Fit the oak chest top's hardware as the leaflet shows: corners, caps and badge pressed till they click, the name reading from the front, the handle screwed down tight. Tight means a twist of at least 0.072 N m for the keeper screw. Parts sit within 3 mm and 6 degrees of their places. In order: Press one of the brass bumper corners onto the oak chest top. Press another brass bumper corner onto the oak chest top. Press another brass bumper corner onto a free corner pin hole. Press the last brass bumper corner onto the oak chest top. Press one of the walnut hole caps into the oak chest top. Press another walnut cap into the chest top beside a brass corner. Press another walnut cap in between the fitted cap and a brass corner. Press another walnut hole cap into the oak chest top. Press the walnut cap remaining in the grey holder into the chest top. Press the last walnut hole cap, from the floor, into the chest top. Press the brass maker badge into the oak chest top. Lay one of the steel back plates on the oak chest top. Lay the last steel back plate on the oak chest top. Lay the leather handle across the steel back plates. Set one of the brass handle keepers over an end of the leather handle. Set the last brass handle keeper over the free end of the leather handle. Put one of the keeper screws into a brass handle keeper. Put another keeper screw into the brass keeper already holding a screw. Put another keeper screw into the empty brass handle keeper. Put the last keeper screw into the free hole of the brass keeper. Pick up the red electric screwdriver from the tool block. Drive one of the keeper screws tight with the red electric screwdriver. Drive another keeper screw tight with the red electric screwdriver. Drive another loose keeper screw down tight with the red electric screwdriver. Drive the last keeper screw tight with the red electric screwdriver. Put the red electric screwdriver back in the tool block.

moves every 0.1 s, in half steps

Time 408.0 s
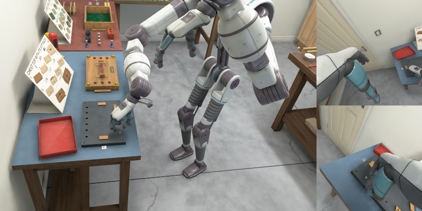C540 R474768514500600501414500449006t524539633i527577635m508555593e485700642 L525625464500600500586500550119t521514652i530370654m506370654e624655472

hold
R496508495
R494512490499500498500
R492516486
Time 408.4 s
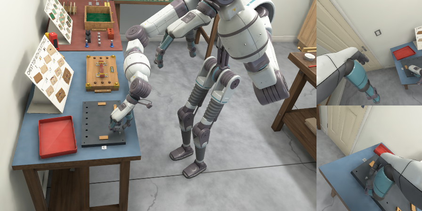C540 R474770513500600500414500449006t524539633i527577635m508555593e486701641 L525625463500600500586500550119t521514652i530370654m506370654e624655472

R492516486
R496516491498500501500
R498512496
R500508500
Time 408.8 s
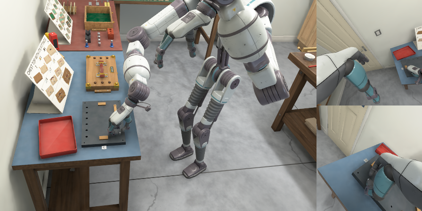C540 R473772511500600500414500449006t524539633i527577635m508555593e487702639 L525625463500600500586500550119t521514652i530370654m506370654e624655472

hold
hold
Rt500502500i500498500
Rt500506500i500495500
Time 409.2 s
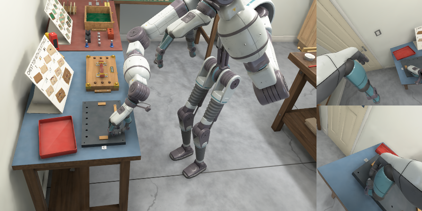C540 R473773511500600499414500449005t524540633i527576635m508555593e487702639 L525625463500600500586500550119t521514652i530370654m506370654e624655472

hold
Ri501495500
Rt500502500i501495500
Rt500502500i501495500
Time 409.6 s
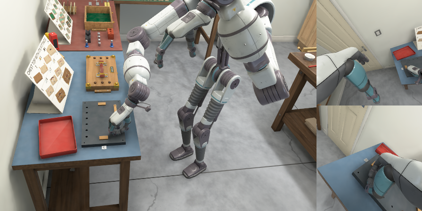C540 R473773511500600499414500449000t524545633i527570636m508555593e487702639 L525625463500600500586500550119t521514652i530370654m506370654e624655472

Rt500503500i500495500
Rt500504500i500496500
Rt500500499i500499499
R500498500t501502498i501497497m500500498
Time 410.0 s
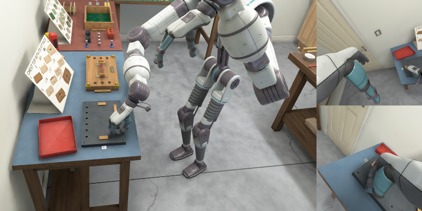C540 R473773511500600499414500449000t524546633i527568636m508555593e487702639 L525625463500600500586500550119t521514652i530370654m506370654e624655472

R500494500t501504497i501495496m500499496
R500484500
R500478500t501506498m500500496
R500476500i501495498m500500496
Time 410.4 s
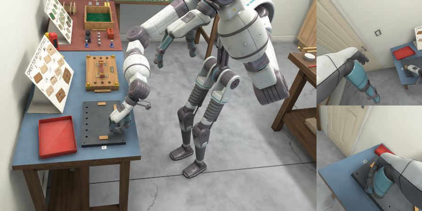C540 R473770511500600499414500449000t524545633i527568635m508554589e487701639 L525625463500600500586500550119t521514652i530370654m506370654e624655472

R500478500t501506497m500500496e491486499
R500486500m500500496
hold
Rm500500496
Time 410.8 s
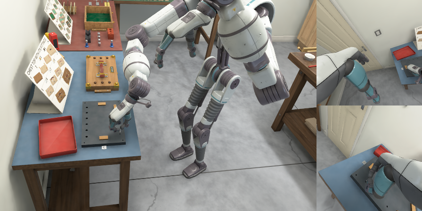C540 R473767511500600499414500449000t524546633i528568636m509554583e485699640 L525625463500600500586500550119t521514652i530370654m506370654e624655472

hold
R498496501m500500497
R499484503m500501498
R498466505
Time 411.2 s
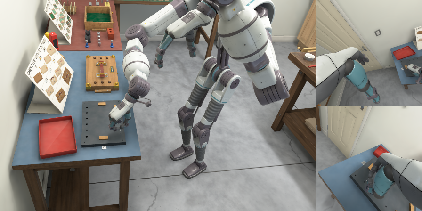C540 R472765511500600499414500449000t524546633i527568636m509555580e485699640 L525625463500600500586500550119t521514652i530370654m506370654e624655472

R496440512
R494426522e474470520
R486434545e467470540
R480452567e467480561
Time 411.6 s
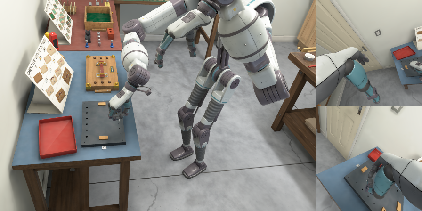C540 R471752516500600499414499449000t524546633i527568636m509555579e480694645 L525625463500600500586500550119t521514652i530370654m506370654e624655472

R476478584e471492577
R473494587e476496584
R472502590e480496586
R475502591e483494589
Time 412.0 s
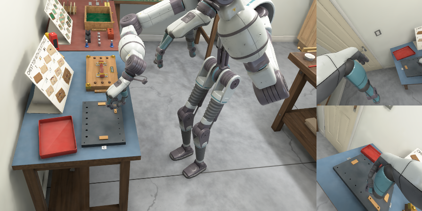C540 R465749537500600499414499449000t524546633i527568636m509555579e474693663 L525625463500600500586500550119t521514652i530370654m506370654e624655472

R475500591e487492588
R472500590e489490587
R472502590e493490587
R474502589502500499500e496488588
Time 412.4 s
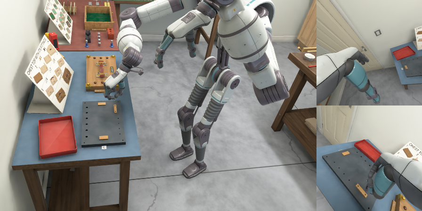C540 R461749553500600499414500449000t524546633i527568636m509555579e472691682 L525625463500600500586500550119t521514652i530370654m506370654e624655472

R474500589e499484587
R474502589e502482588
R474502589e504480587
R474500589e507478588
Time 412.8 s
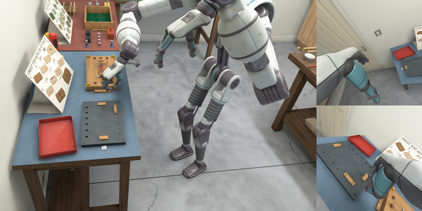C540 R454749575500600500414500449000t524546633i527568636m509555579e472687701 L525625463500600500586500550119t521514652i530370654m506370654e624655472

R474500589e510476587
R474500589e514474585
R474500589e518472584
R472502590e519470583
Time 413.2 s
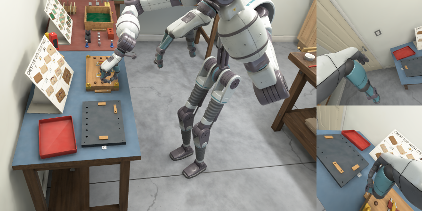C540 R450749591500600500414500449000t524546633i527568636m509555579e475682720 L525625463500600500586500550119t521514652i530370654m506370654e624655472

R474500589e521468580
R474502589e524468579
R474500589e528466577
R472498590e529462575
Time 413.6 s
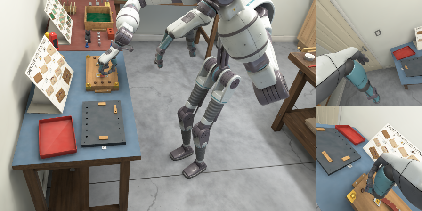C540 R444749613500600500414500449000t524546633i527568636m509555579e480675737 L525625463500600500586500550119t521514652i530370654m506370654e624655472

R474502589e531462569
R476504584e531464563
R479508569
R486524556
